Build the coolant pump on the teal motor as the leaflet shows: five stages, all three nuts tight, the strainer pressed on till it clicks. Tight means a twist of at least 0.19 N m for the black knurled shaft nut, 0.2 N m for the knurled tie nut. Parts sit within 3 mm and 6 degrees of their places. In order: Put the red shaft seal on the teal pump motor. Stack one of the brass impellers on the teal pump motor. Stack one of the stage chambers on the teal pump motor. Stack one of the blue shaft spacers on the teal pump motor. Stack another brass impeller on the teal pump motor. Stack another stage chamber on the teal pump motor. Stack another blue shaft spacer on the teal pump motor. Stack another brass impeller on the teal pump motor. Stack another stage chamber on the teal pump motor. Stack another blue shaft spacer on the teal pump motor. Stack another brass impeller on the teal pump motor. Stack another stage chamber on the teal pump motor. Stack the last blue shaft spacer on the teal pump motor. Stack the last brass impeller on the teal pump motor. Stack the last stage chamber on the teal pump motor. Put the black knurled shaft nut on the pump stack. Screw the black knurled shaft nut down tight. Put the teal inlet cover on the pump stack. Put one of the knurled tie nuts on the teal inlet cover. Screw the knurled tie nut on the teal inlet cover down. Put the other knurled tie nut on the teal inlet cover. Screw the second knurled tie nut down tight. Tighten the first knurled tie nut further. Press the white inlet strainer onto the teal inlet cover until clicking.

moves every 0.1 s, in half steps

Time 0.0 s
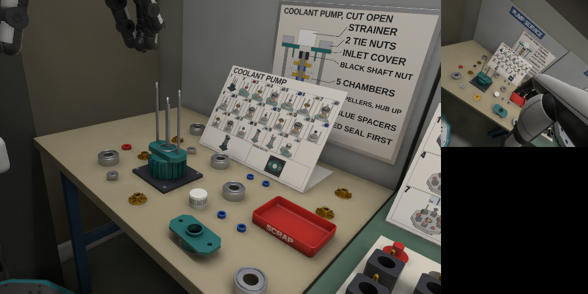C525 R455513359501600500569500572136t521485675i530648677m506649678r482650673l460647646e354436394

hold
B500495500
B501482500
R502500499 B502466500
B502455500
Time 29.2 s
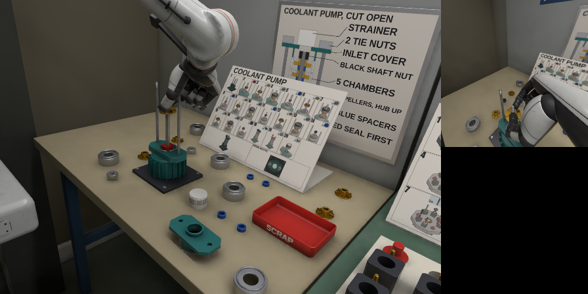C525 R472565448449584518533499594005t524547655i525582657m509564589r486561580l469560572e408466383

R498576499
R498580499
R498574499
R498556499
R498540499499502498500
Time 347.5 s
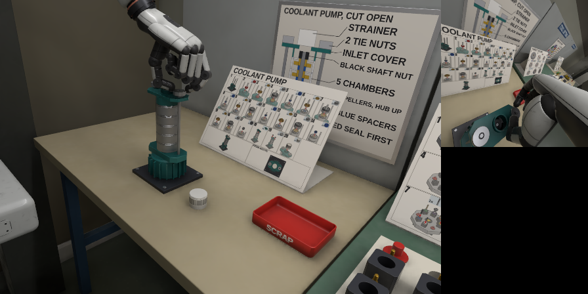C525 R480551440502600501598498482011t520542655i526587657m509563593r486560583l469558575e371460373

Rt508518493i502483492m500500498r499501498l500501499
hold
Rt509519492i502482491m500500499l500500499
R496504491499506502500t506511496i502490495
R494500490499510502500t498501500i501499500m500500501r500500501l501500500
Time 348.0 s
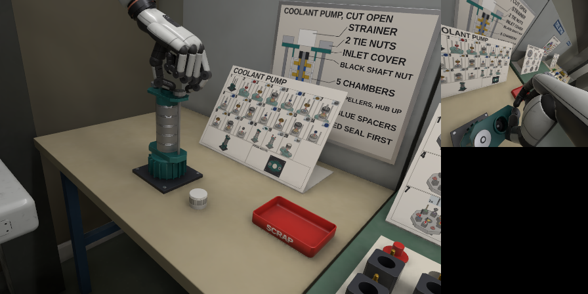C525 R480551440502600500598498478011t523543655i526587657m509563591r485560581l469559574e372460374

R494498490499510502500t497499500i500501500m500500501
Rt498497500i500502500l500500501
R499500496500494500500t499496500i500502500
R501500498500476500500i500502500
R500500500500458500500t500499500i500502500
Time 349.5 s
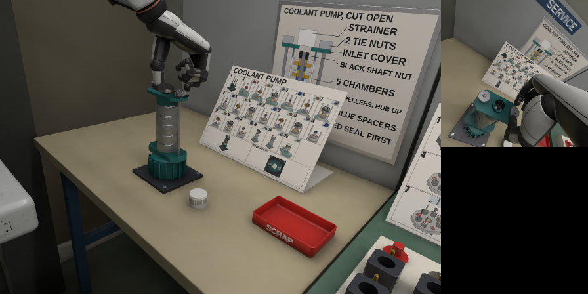C525 R480551439501600499576499566014t524541655i524592656m509562605r486557593l470555584e367460372

R500498500502454501500i500499500
R500500500502448501500
R500498500501444502500
R502498501501446502500
R502498501502466501500
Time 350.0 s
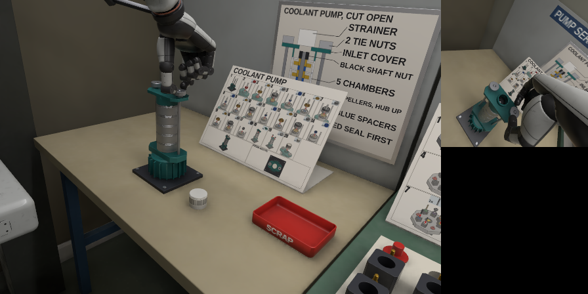C525 R480550439502600500537499593014t524541655i524592657m509562605r486557593l470556584e376460377

hold
R498500499499498502500
hold
hold
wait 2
Rt500505500i500495500
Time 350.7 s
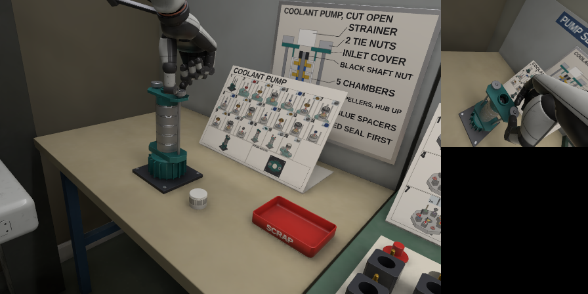C525 R480551439501600500531499595014t524541655i524592657m509562605r486557593l470556584e378460377

hold
Rt500499500i500495500
Ri501494500
hold
Rt501503499i501497499
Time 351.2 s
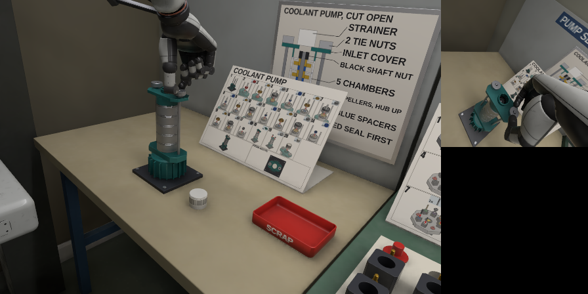C525 R480550440501600500532499595011t524541655i525586658m509562605r486557593l470556584e378460377

Rt501505498i501497497m500500498r500500498l500500499
Rt501506498i501496497m500500497r500501497l500500498
R498500499500506500500i500495498m500500496r500501497l500501497
R498500499500516500500t500506498i500494498m500500497r500501497l501501497
R499500498500530500500t501507498m500500497
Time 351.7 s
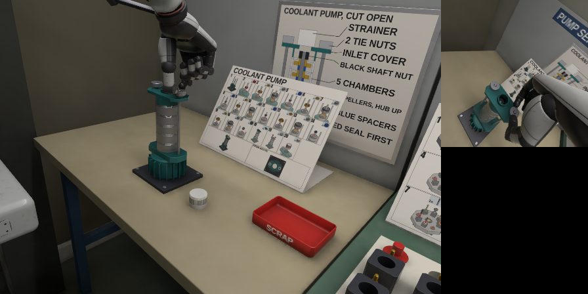C525 R480550440501600500540500592010t522542655i525586657m509562601r486558589l470557581e377460377

R501502498501546498500t502508498i501493497r500500498l501500498
R501502498501552498500
R499504498501552498500t503509497i501491496m500500498r500500498
R499504498501548498500
R499504498501544498500t505510496m500501498r500501498l500501498
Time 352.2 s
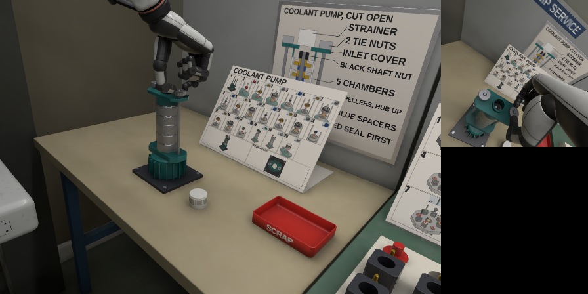C525 R480550439501600501576499565010t521542655i525586657m509562598r486558587l470557579e367460373

R497504497498542499500t506511496i502490496
R496504499498542499500
R497506497498542499500t506512496i502488495m500500498r500501499
R497506495500544500500
R499506496500546500500t506513495m500500498r499501498l501500499
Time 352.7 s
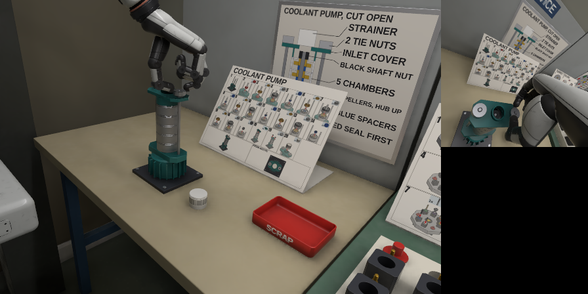C525 R480550439501600501595499530011t522543655i526587657m509563595r486559585l469558577e365460370

R498506493498548499500t506514494i501487494
R499506496498554499500
R499506496498558499500t505515494i502485493m500500499r500500499l500500499
R497506495498558501500
R497506495498542501500t508516494m500500498r500501498l500501498
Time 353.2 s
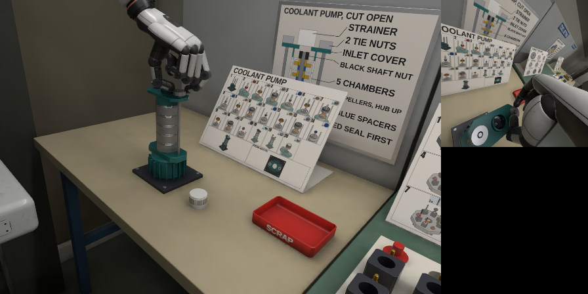C525 R480551439502600501598499482010t520543654i525587657m509563594r486559583l469558576e370460372

Ri503484492
Rt508517494i503483492
hold
Rt508516494i503484492m500501499r500501499l500500499
Rt503507498i501493497m500500499r500500499
Rt500499500i500500501m500500501r500499500l500500501
Ri500501500m500499501r500500501l500500501
Rt500498500i500502500
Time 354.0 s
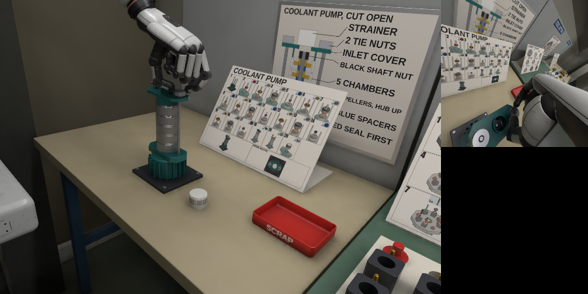C525 R480551439501600501598499479011t520543654i525587657m509563593r486560582l468559575e372460374

R497506497500502500500t500497500i500503500
Rt500495500i499505500
Rt502497500i499506500m500500506r500498504l501500502
Rt503500500i499505499m500500508r500497505l502497507
Rt503502500i500501499m500500509r500499503
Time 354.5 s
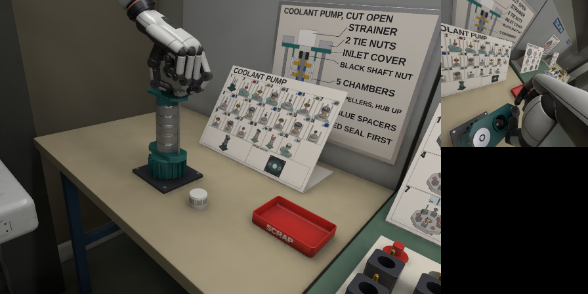C525 R480552439502600501598499478019t522538654i524595657m509562598r486558586l469557578e372460374

Ri500499500m500500506r500500503l500500504
R500488500t501501500m500500504r500500503l500500503
R499474502t501500500
R495472505500492500500r500500503
R492480506500480500500m500500501r500500503l501499501
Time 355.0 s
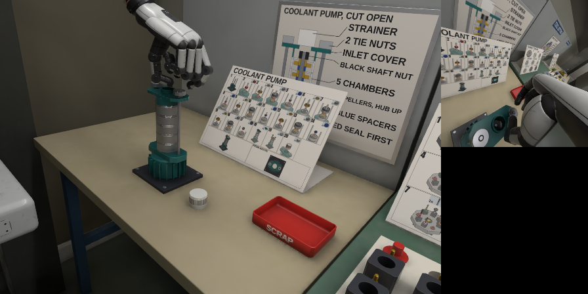C525 R479547440502600501598499480017t524540654i524594657m509562605r486558591l469556584e371460373

R490490508500472500500r500500503
R487496511499466502500
R486498515500464500500
R486498513500464500500
R484498512502462501500
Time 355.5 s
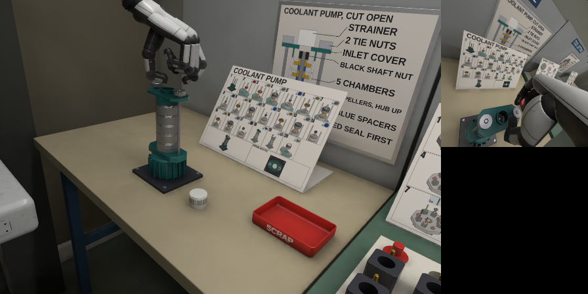C525 R476546443501600499599499511017t524540654i524594657m509562605r486558593l470555584e366460369

R484498512502462501500
R484498512502462501500
R486498515502464501500
R486498515502464501500
R486498513502464501500
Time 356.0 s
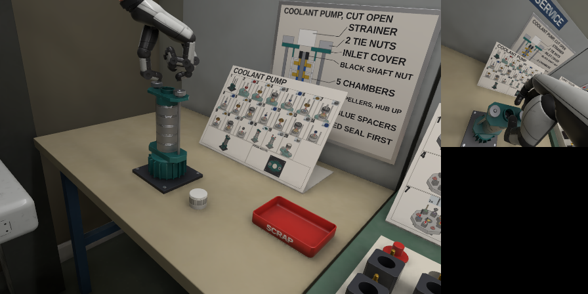C525 R472546447501600500589499546017t524540654i524594657m509562605r486558593l470555584e363461367

R486496513502462501500
R484498512502462501500
R484498514502464501500
R486498515501464502500
R486498515501462502500
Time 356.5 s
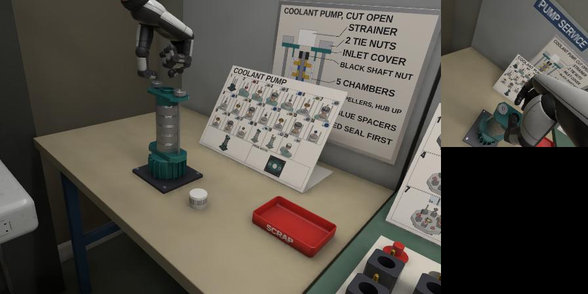C525 R468545451502600500568499574017t524540654i524594657m509562605r486558593l470555584e363461369

R486500515501462502500
R484498512501464502500
R486498513501464502500
R487504511500468500500
R489510510499474502500
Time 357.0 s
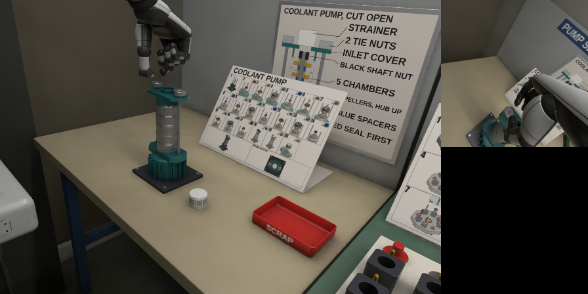C525 R464546455502600500539499592017t524540654i524594657m509562605r486558593l470555584e367460372

R492518506501482502500
R497526503
R498520499
hold
R501500498
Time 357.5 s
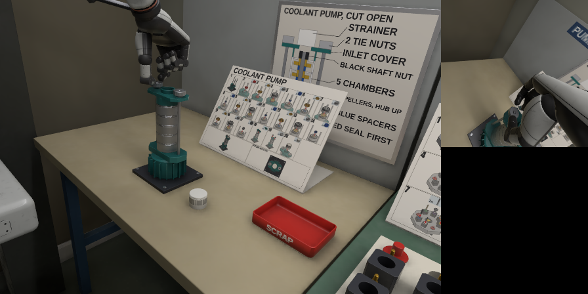C525 R463550456501600500531499595017t524540654i524594657m509562605r486558593l470555584e370460373

hold
Rt500501500i500498500
Rt501505500i501495500
Ri501495500
Rt500503500i500494500
Rt500498500i500495500
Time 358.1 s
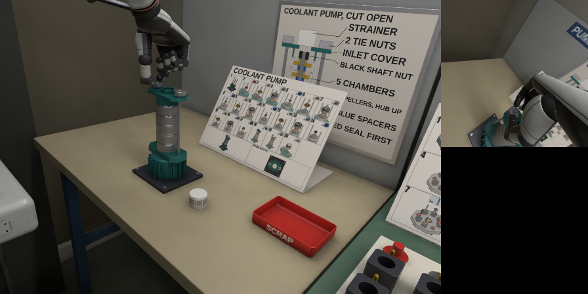C525 R463550456501600500532499595011t524542655i525587657m509562605r486558593l470555584e370460373

Ri501494500
Rt500500499i500498499
R498502499500508500500t501504499i501496498m500500498r500500499l500501499
R498502499500520500500t501506499i501495498m500500497r500500497l500501498
R499502498500534500500i501495498m500500496l500501497
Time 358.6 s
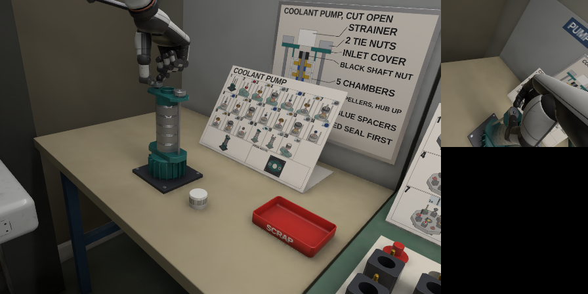C525 R463550456501600500541499591011t523542655i526585657m509562603r486558591l470556583e369460373

R499502498500544500500t501507498m500500497r500500497
R499504498500546500500i501494498m500500497r500500497l501500498
R499504498501544498500t503508497i501493497l501500498
R499504498501542498500
R499504498500542500500t504509497i501492496m500500498r499501498l500501498
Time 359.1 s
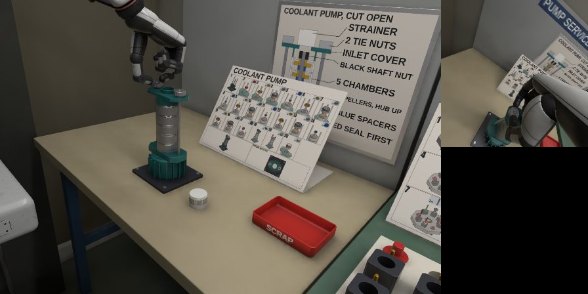C525 R463550456501600501574499567011t522542655i526586657m509562599r486558588l470556580e363461368

R499504498500542500500
R497506497498542499500t504510497i501490496m500500498r500501498
R497506497498544499500
R497506497500550500500t504511496i501489495m500500498l501500499
R497506497500556500500
